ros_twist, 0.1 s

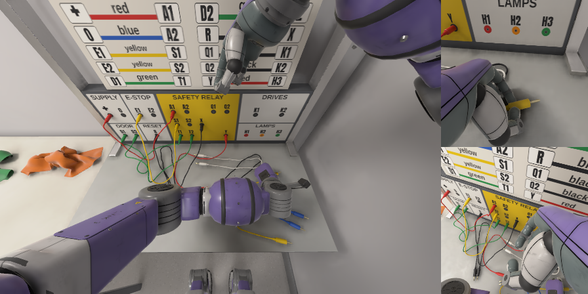R 386 7 1209, -35 42 -84, 93 10 -34, 11, tips 17 29 107, 17 65 107, 7 43 74, -10 40 66. L 408 -209 821, 22 -48 -85, -91 -42 0, 0, tips 18 -35 106, 19 -57 107, 7 -44 66, -10 -42 58. Base. Head 0 52. Camera 136 0 1363, 62 0 -79, 0 -100 0

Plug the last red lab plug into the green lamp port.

right_twist: {linear: {x: 0.000, y: 0.000, z: 0.000}, angular: {x: 0.00, y: 0.00, z: 0.00}}
right_gripper: {position: 0.011}
right_thumb: {thumb_x: 0.000, thumb_y: 0.000, thumb_z: 0.000}
right_index: {index_x: 0.000, index_y: 0.000, index_z: 0.000}
right_middle: {middle_x: 0.000, middle_y: 0.000, middle_z: 0.000}
right_ring: {ring_x: 0.000, ring_y: 0.000, ring_z: 0.000}
left_twist: {linear: {x: -0.086, y: 0.010, z: 0.101}, angular: {x: 0.01, y: 0.00, z: -0.68}}
left_gripper: {position: 0.000}
left_thumb: {thumb_x: -0.010, thumb_y: 0.040, thumb_z: 0.030}
left_index: {index_x: -0.010, index_y: -0.030, index_z: 0.031}
left_middle: {middle_x: 0.000, middle_y: 0.000, middle_z: -0.015}
left_ring: {ring_x: 0.000, ring_y: 0.000, ring_z: 0.000}
cmd_vel: {linear: {x: 0.000, y: 0.000}, angular: {z: 0.00}}
head: {pan: 0.00, tilt: 0.00}
